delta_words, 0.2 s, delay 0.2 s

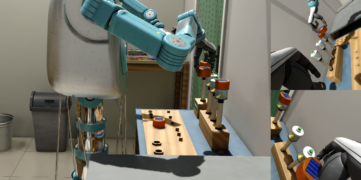R 286 333 1610, 0 100 -1, 87 1 49, 33, tips 15 14 124, 15 79 125, 6 44 63. L 167 341 1949, 17 97 -20, -62 26 74, 6, tips 15 -32 124, 16 -62 126, 6 -43 74. Base. Camera 1404, 1 26 97, 100 -3 0

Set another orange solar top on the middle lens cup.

R right 73 up 13 away 21 ccw 2 close 15t501514498i501486498m500500500 L right 0 open 1t500500500i500500500m500500500
